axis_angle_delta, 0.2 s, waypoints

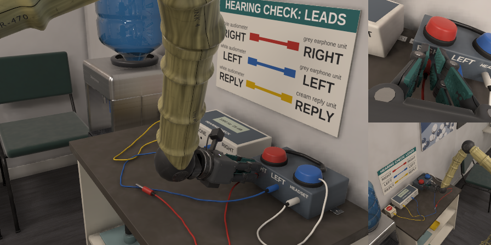R 870 -411 59, 86 -36 -36, -39 -92 -1, 13. Camera 113 -747 516, 76 53 -38, 58 -81 1

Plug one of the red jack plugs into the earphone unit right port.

position: 1.5 -0.7 0.1; rotation: -0.31 -0.92 -0.23 0.8; gripper: 0.0
